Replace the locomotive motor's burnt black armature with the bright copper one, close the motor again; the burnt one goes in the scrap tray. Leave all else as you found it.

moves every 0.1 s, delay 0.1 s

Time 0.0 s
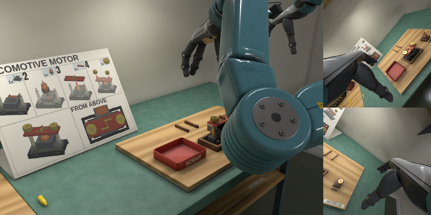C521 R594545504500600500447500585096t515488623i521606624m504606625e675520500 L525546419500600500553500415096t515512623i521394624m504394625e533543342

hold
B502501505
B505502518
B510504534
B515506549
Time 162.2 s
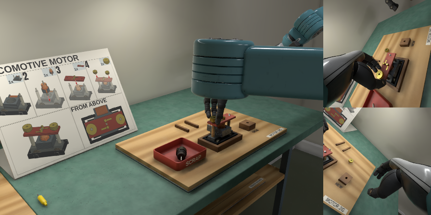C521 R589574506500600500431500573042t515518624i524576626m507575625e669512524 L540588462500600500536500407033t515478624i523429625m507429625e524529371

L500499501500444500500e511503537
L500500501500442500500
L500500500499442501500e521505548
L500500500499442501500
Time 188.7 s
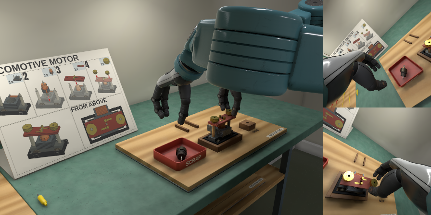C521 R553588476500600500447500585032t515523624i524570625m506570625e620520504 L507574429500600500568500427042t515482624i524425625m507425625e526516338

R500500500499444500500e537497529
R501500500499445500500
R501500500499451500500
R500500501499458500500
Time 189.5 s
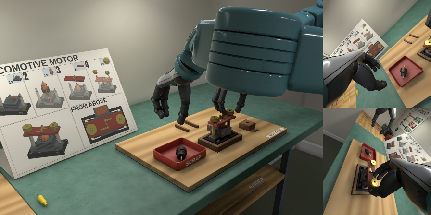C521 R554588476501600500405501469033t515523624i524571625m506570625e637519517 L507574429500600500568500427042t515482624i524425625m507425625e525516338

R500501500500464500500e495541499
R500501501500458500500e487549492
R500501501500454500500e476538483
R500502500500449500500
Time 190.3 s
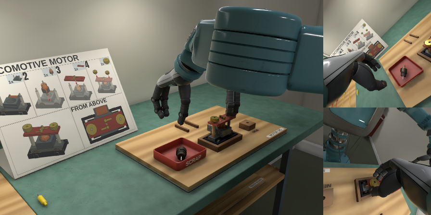C521 R554588476500600499507499400026t515526624i524567625m506568625e617539501 L507574429500600500569500427042t515482624i524425625m507425625e525516338

Rt500504500i500497500m500496500
Rt500499500m500496500
Rt501506498i499498499m500499499
R500500500501502500500t501512497i499495499m500498499
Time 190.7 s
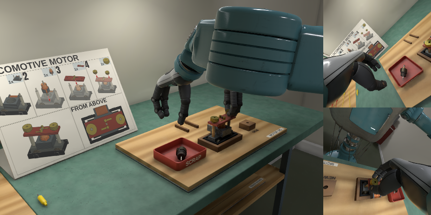C521 R554588476500600499517499401021t515528624i524563625m506564625e615539499 L507574429500600500568500427042t515482624i524425625m507425625e525516338

R500501501501512500500t501513497i499495499m500497499
R500501500501524500500t501513497i499494499m500495499e521501521
R500501500500539500500i499492498m500494498
R499501500500550500500t502513497
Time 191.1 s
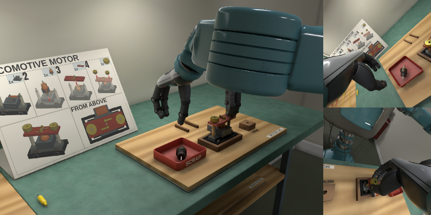C521 R554588476500600501492501400018t515530624i524563625m506563625e624539507 L507574429500600500568500427042t515482624i524425625m507425625e526516338

R500501501499551500500t502515496i498492498m499494498e539495529
R500501501499548501500t502517495i498491498m499493498
R500501500500545501500t502518494i498490497m499492497
R500501500500542500500
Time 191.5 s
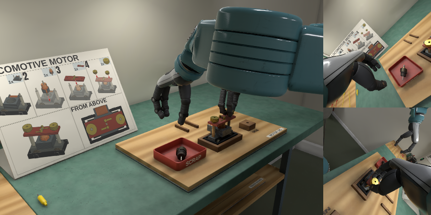C521 R554588476500600501433501426017t515531624i524562625m506563625e636537516 L507574429500600500568500427042t515482624i524425625m507425625e525516338

R499501501499540500500m500493497e508494504
R499501501499541500500
R500501500500543500500
R499501500500545500500
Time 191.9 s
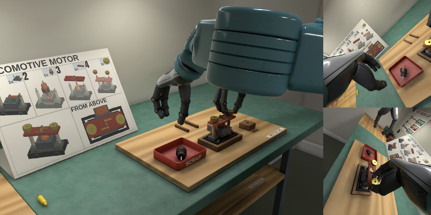C521 R554588476501600500401501486016t515531624i524562625m506563625e639534518 L507574429500600500568500427042t515482624i524425625m507425625e525516338

R499501501500550500500
R499501501500555500500
R499501501501557500500e461505473
R500501501501557500500
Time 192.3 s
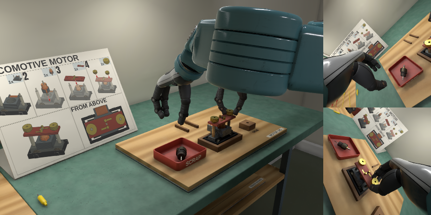C521 R553588476500600499419500558016t515531624i524562625m506563624e626536510 L507574429500600500569500427042t515482624i524425625m507425625e525516338

R500501500500557499500e461497465
R500502500500557499500e461478462
R500502501501557499500e465467460
R500501501501557500500e471481461
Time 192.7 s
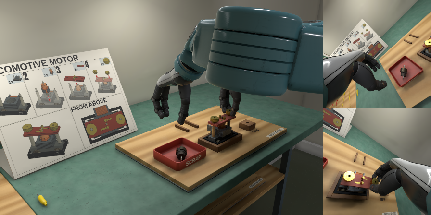C521 R553589476500600500490500599016t514530624i524561625m506562624e610529494 L507574429500600500568500427042t515482624i524425625m507425625e525516338

R500500501500557500500
R500501501500554500500e482505466
R500501500500544500500e486497470
R500500500500530500500t502513496i499494498m500495498e491496479
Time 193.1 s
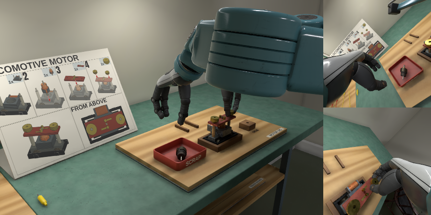C521 R553589476500600500559500581016t514530624i524561625m506562624e604530482 L507574429500600500568500427042t515482624i524425625m507425625e525516338

R500500500500515500500t501504499i500498499m500498499
R500499500500501500500t500499500i500501500m500501500
R500498500500486500500t500499500i500501500m500501500
R500497500500474500500t500499500i500502500m500502500e507496517
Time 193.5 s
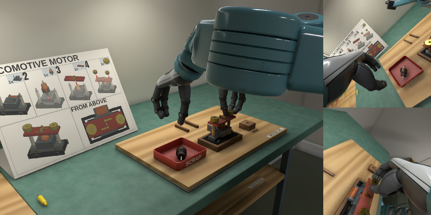C521 R553588476500600500576500565020t514528624i525563625m506564625e602528478 L507574429500600500568500427042t515482624i524425625m507425625e525516338

R500498500500460500500t500498500i500502500m500502500e513498527
R500500501500449500500t500495500i500507500m500506500
R500500500500444500500t501495500i499507500e521481533
R500499500500444500500
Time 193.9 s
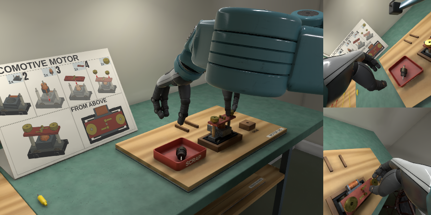C521 R553588476500600500522500597028t514525624i525568625m506568625e608524491 L507574429500600500568500427042t515482624i524425625m507425625e525516338

R501500499499444500500
R501501500499444500500
R500500500500444500500
R500500500500444500500
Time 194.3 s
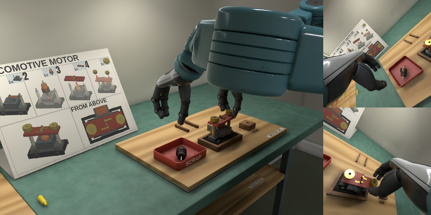C521 R553588476500600500442500581033t515523624i524571625m506570625e622520506 L507574429500600500568500427042t515482624i524425625m507425625e525516338

R500500500499444499500e537498528
R500500500499446499500
R500500500499453500500e525498515
R500500501499460501500
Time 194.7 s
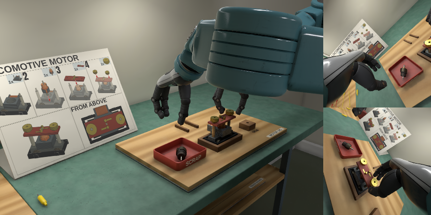C521 R554588476501600501401501513033t515523624i524571625m506570625e635519515 L507574429500600500568500427042t515482624i524425625m507425625e525516338

R499500501499463500500
R498500501499465500500
R498499501499467500500
R499499501500467500500e499531502
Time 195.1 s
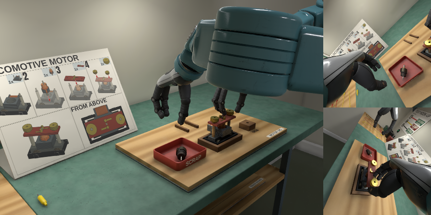C521 R554588476500600501406501465033t515523624i524571625m506570625e637519517 L507574429500600500568500427042t515482624i524425625m507425625e525516338

R500500500500462500500e494546498
R500501501500457500500e485549489
R500501501500452500500
R500502500500448500500
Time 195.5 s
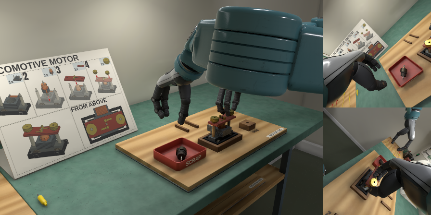C521 R553587476500600500439500421033t515523624i524571625m506570625e634536515 L507574429500600500568500427042t515482624i524425625m507425625e525516338

R500502499500449500500t500504500i500496500m500497500
R500502499501458500500t500505500
R500501499501471500500t500505500i500495500m500496501
R500501500501486500500t500504500i500495500m500496501
